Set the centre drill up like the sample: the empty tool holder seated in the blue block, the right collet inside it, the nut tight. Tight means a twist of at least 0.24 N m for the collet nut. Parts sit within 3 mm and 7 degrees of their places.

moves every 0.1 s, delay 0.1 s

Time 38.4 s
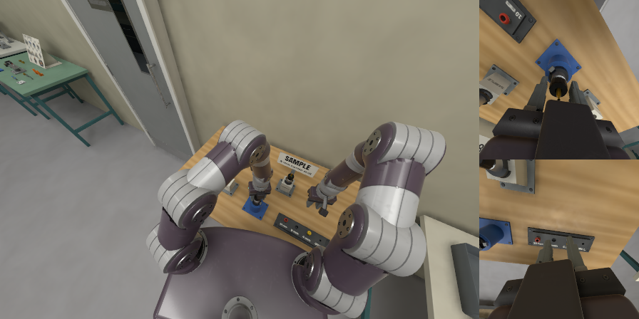C552 R587680320500600500598500481030e577557299 L526688335500600500402500481044e505568313

L500499500500444500500
L499500500501444500500
L499500499501444501500
L499499499500444501500
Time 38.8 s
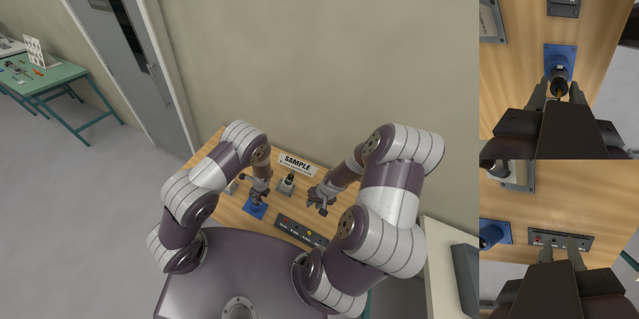C552 R587681321500600500598500481030e577557299 L526688335500600500448500415044e505568314

L499499499500444500500
L499499499500443500500
L499499499500444500500
L499499500501444500500
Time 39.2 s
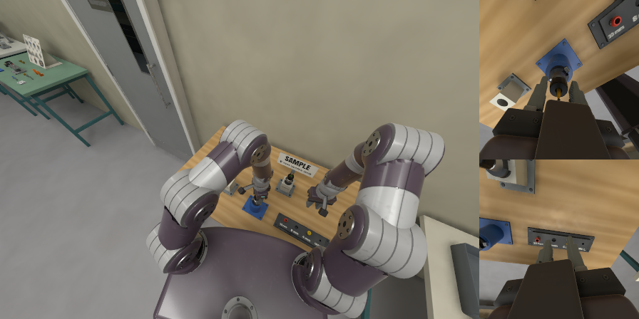C552 R587681320500600500598500481030e577557299 L526688335500600500528500404044e505568314

L498499500501444501500
L499499499500444501500
L499499499500444500500
L499499499500444500500
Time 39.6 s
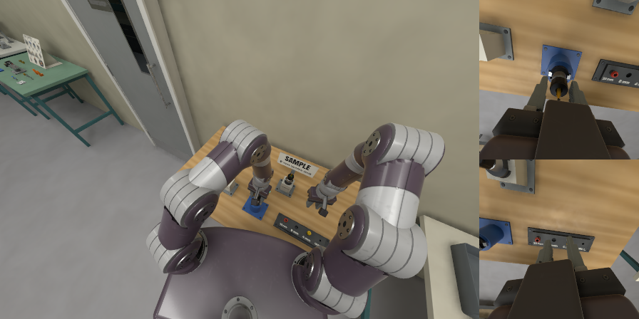C552 R587681320500600500598500481030e577557299 L526688335499600500590501457044e505568314

L498499499501444500500
L499499500501444500500
L499499499500444500500
L499499499500444500500
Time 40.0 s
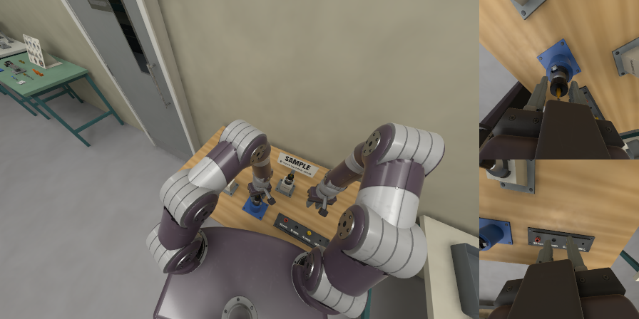C552 R587681320500600500598500481030e577557299 L526688335500600500593500537044e505568314

L499500499501444501500
L499500499501443501500
L499499499501444500500
L499498499501444500500
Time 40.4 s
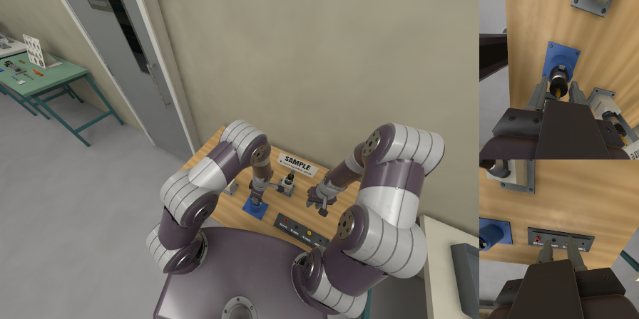C552 R587681320500600500598500481030e577557299 L526688335499600500535500594044e505568314

L498499499500448500500
L499500499500456500500
L499500499500473500500
L499499499501491500500
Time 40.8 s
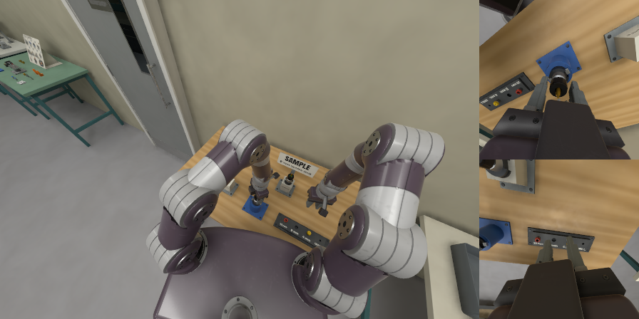C552 R587681320500600500598500481030e577557299 L526688335500600500460500592044e505568314

hold
L499499499500500500460
L499499499500500500460
L499499499500500500461
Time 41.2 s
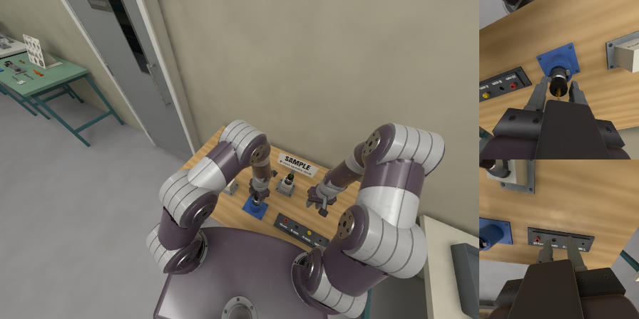C552 R587681320500600500598500481030e577557299 L526688335500600500453500588033e505567314

hold
hold
hold
L499499499500523500500
L499499500500547500500
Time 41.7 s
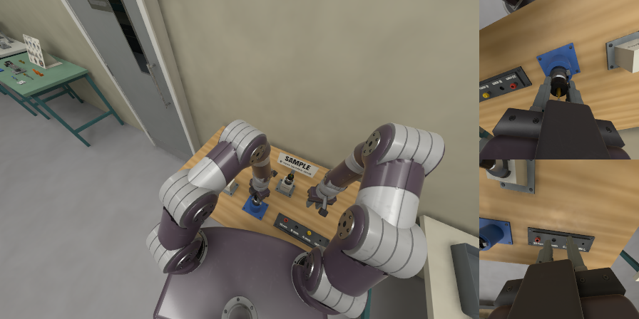C552 R587681320500600500598500481030e577557299 L526688335500600500453500588032e505567313

L499499500499556499500
L499500500499556499500
L499500499500556499500
L499500499500556500500
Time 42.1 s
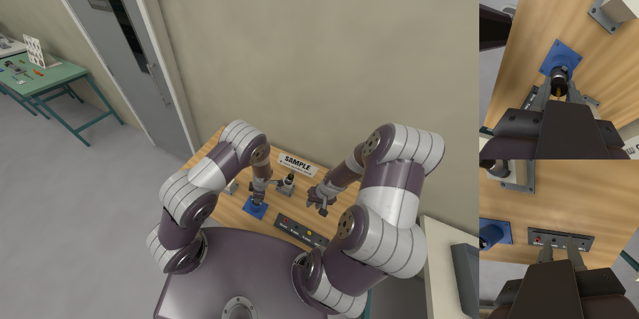C552 R587681320500600500598500481030e577557299 L526688335500600500526500597032e505568314

L499500500499556500500
L499500499499556500500
L499500499500557500500
L499500499500556500500
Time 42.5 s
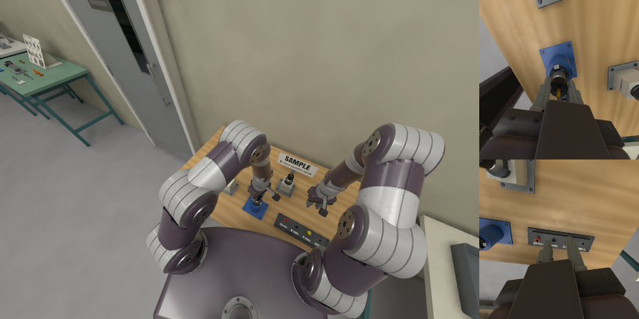C552 R587681321500600500598500481030e577557299 L526688335500600500593500537032e505568313

L499499499499556500500
L499499499499557500500
L499499499499557500500
L499500499500556499500
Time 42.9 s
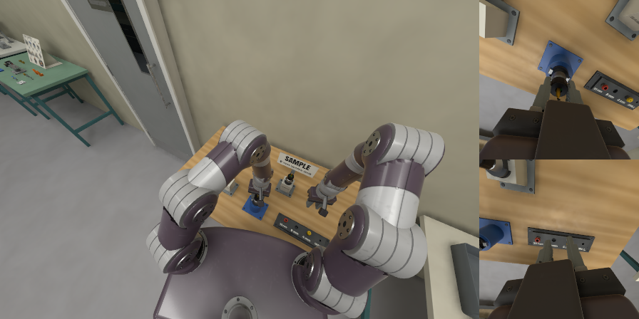C552 R587681320500600500598500481030e577557299 L526688335500600500594500465032e505568313

L499500499500556499500
L499499499499556500500
L499499499499556500500
L499500499499556499500
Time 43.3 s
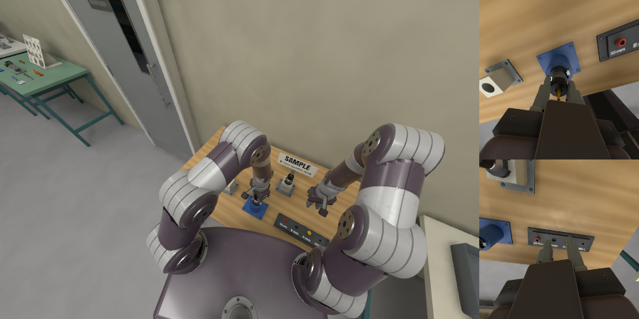C552 R587681320500600500598500481030e577557299 L526688335500600500537500407032e505568313

L499500499499557499500
L499500499500555500500
L498500499500555500500
L498500499499556500500
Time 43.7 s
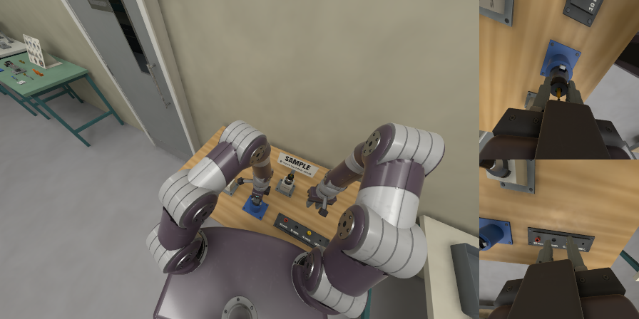C552 R587681321500600500598500481030e577557299 L526688335500600501447500415032e505568313

L498500499499557500500
L498500499499556500500
L498500499500555500500
L498500499500556499500
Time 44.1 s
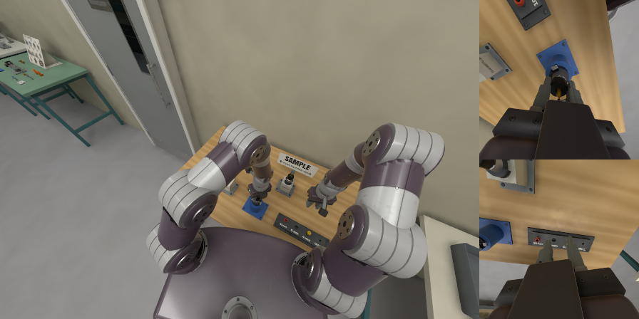C552 R587681321500600500598500481030e577557299 L526688335500600500402500482032e505568313

L498499499500553500500
L499499499499546500514
L499499499499528500512
hold
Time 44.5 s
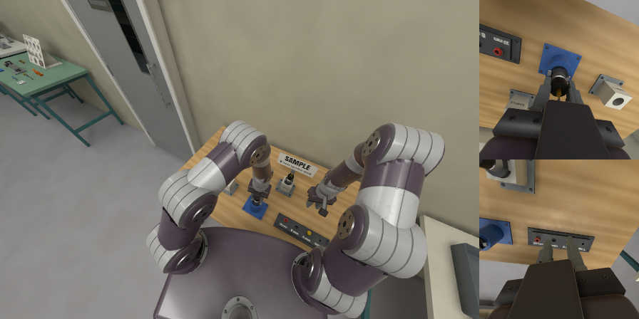C552 R587681320500600500598500481030e577557299 L526688335500600500411500546041e505568313

hold
hold
hold
L499500500501477500500
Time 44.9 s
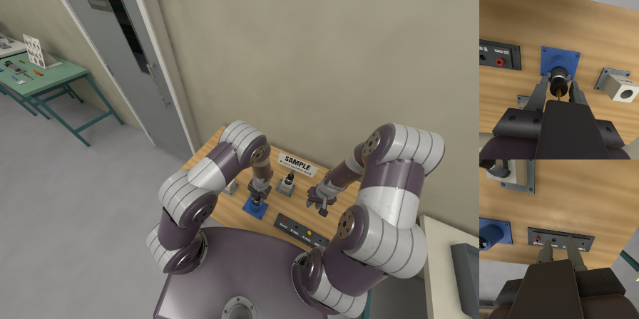C552 R587681320500600500598500481030e577557299 L526688335500600500416500554044e505568313

L499500500501454500500
L499499499500444500500
L499499499500445500500
L499499499501444501500
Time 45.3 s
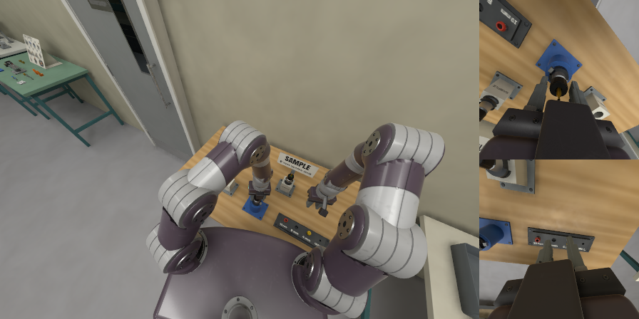C552 R587681320500600500598500481030e577557299 L526688335500600500400500493044e505568313

L499499499501444501500
L500499499500444500500
L500499499500444500500
L499499500500444501500
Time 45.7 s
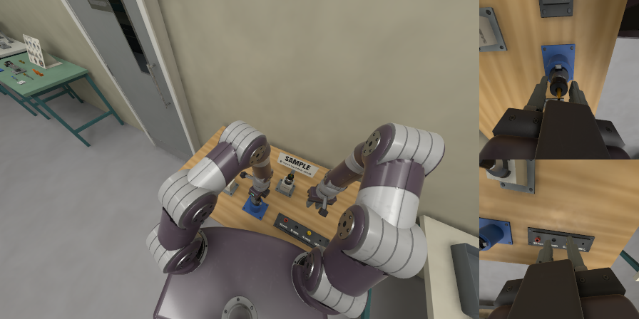C552 R587681320500600500598500481030e577557299 L526688335500600500439500421044e505568313

L499500500500444501500
L499500499501443500500
L499499499501443500500
L498499499500444500500
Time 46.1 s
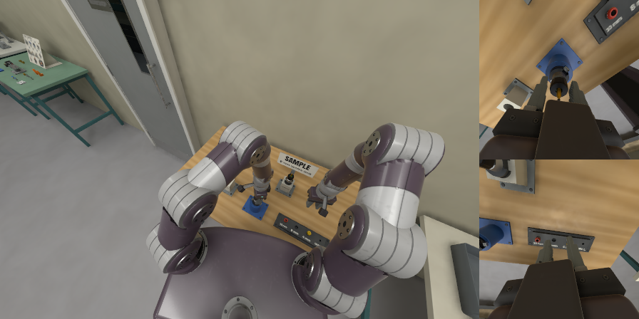C552 R587681320500600500598500481030e577557299 L526688335500600500528500404044e505568313

L498499500500445500500
L499499500500444501500
L499499499500444501500
L499500499501444500500
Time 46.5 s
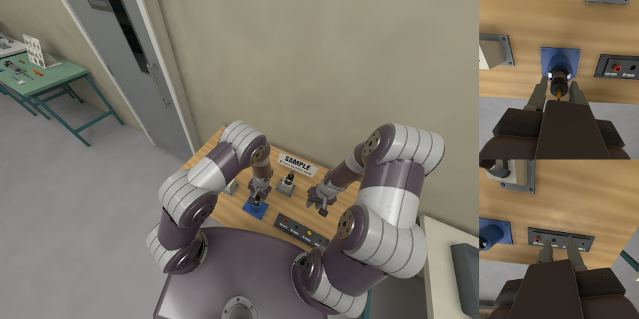C552 R587681320500600500598500481030e577557299 L526688335500600500584500446044e505568313

L499500499501444500500
L499499499500445500500
L498499499500444500500
L498499499501444500500
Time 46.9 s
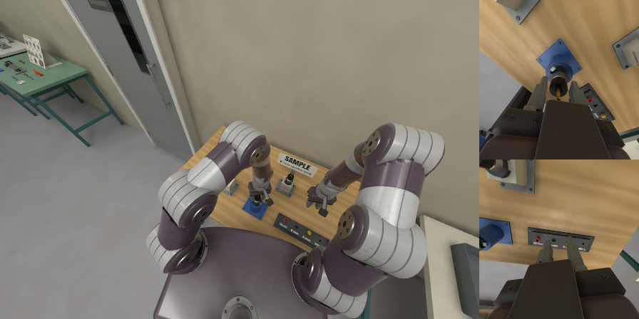C552 R587681320500600500598500481030e577557299 L526688335500600500593500536044e505568313

L499499499501444501500
L499499499500444500500
L499499499500446500500
L499499499500454500500
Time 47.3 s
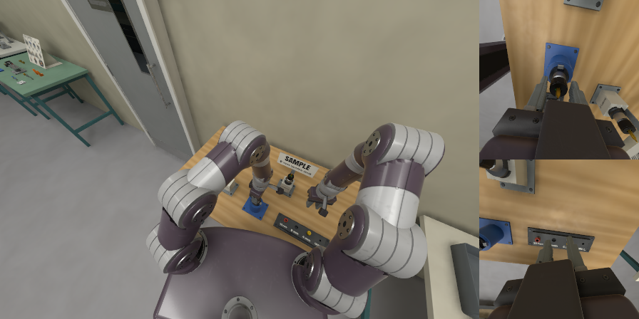C552 R587681320500600500598500481030e577557299 L526688335500600500537500593044e504568313

L499499499501465500500
L499500499501481500500
hold
L499499499
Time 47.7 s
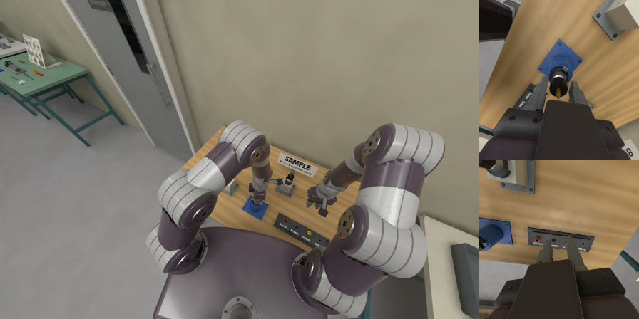C552 R587681320500600500598500481030e577557299 L526688335500600500504500600044e505568313

L499499499500500500460
L499499499500500500460
L499499499500500500467
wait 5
L499499499500524500500
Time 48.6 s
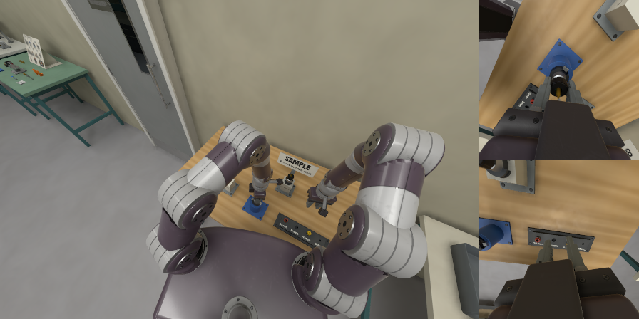C552 R587681320500600500598500481030e577557299 L526688335500600500504500600033e505568313

L499499500500547500500
L499499500499555500500
L499499500499555499500
L499500499499556499500
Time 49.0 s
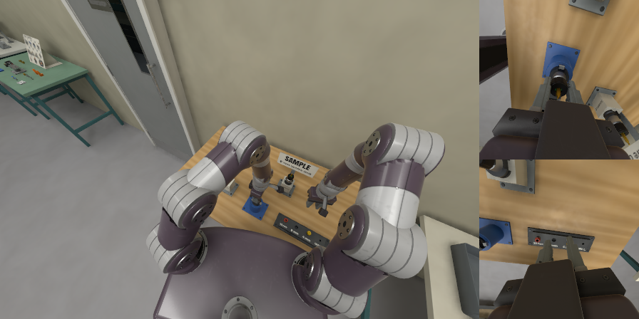C552 R587681320500600500598500481030e577557299 L526688335500600500556500583033e505568313

L499500499500556500500
L499500499500556500500
L499499499499556500500
L499499499499556500500
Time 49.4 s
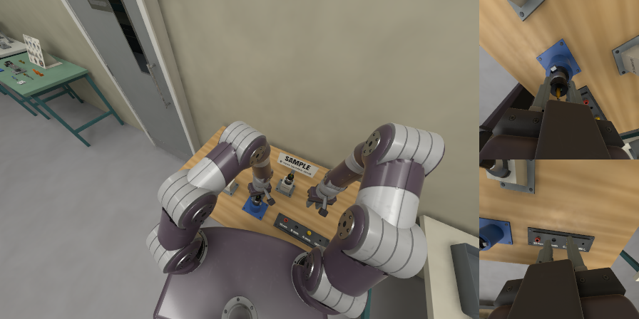C552 R587681321500600500598500481030e577557299 L526688335500600501599500515033e505568313

L499499499499557500500
L499499499499556499500
Re500500499 L499499499499555499500e503499503
L499500499500555500500
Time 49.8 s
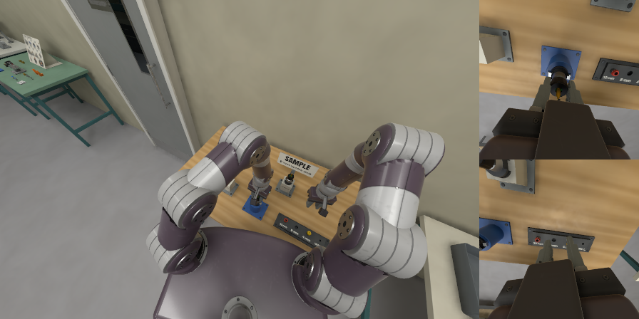C552 R587681320500600500598500481030e577557299 L526688335500600500570500429033e505568314

L499500499500556500500
L499500499499556500500
L499500499499556499500
L498500499499557499500
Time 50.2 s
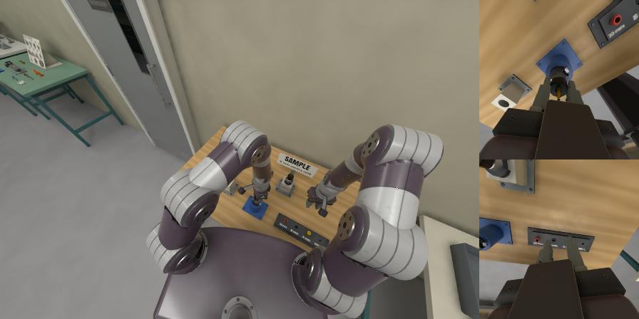C552 R587681321500600500598500481030e577558299 L526689335500600500506500400033e505568314

L498500499499557500500
L498500499500556500500
L498500499500556500500
L498500499499555500500
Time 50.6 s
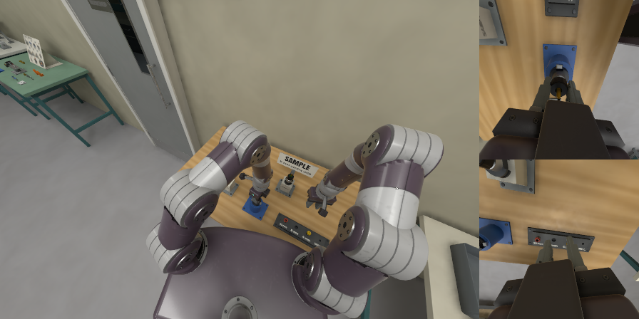C552 R587681321500600500598500481030e577558299 L526689335500600500422501437033e505568314

L498500499499556500500
L498500499499556500500
L498500499500555500500
L499499499500546500500
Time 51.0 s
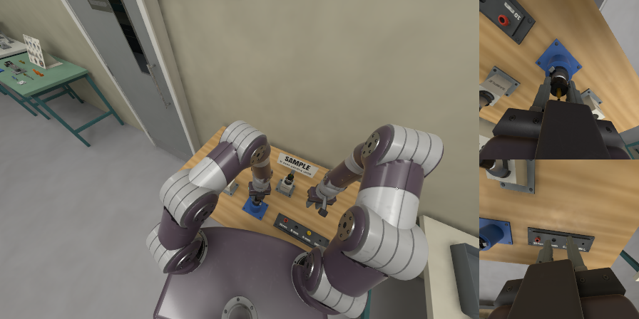C552 R587681321500600500598500481030e577558299 L526689335500600500400500505033e505568314

L499499499500535500515
L499499499499519500511
L499499499500507500500
L499499500500501500500
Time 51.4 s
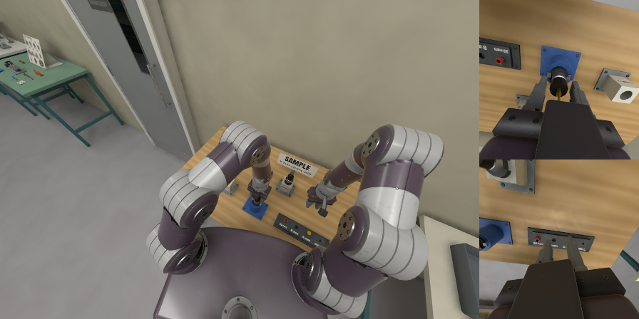C552 R587681320500600500598500481030e577558299 L526689335500600500416500554044e505568314

hold
hold
hold
L499500499500477500500
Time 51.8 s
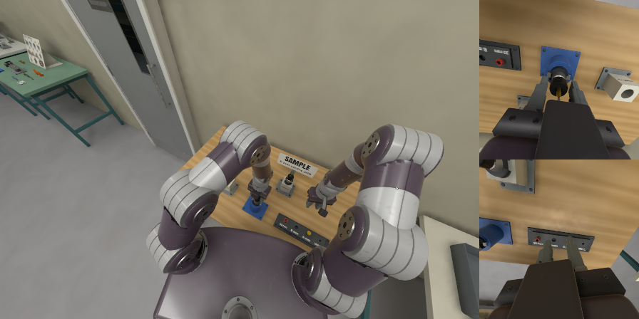C552 R587681320500600500598500481030e577558299 L526689335500600500416500554044e505568314

L499500499501453500500
L499499499501444500500
L499499499500444500500
L499499499500443501500
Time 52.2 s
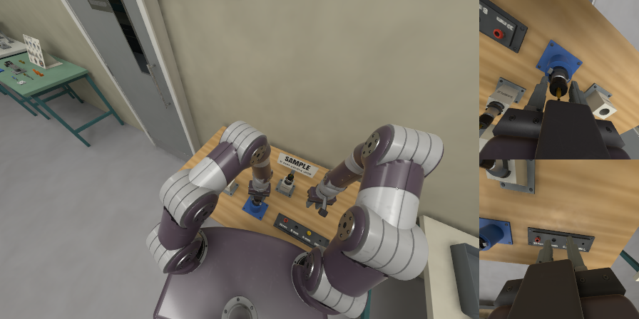C552 R587681320500600500598500481030e577558299 L526689335500600500400500504044e505568314

L500499499500443501500
L500499499501444500500
L499499499501444500500
L499499500500443501500
